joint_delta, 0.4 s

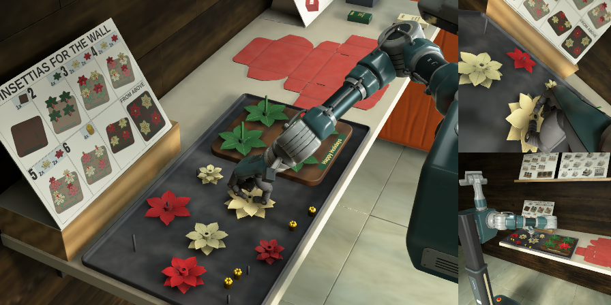R joints 80 56 -110 118 30 -60 87, 501 -161 19, 0 -1 -100, 100 -2 0, 8, tips 18 29 106, 19 60 108, 7 43 74, -10 40 66, -21 39 59. Torso joints 731. Base. Camera 32 806 955, 38 -71 -60, -88 -47 -1

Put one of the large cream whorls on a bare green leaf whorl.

R499499499499500500500492t500506498i500494497m500500497r500500497l500500498 B500500500
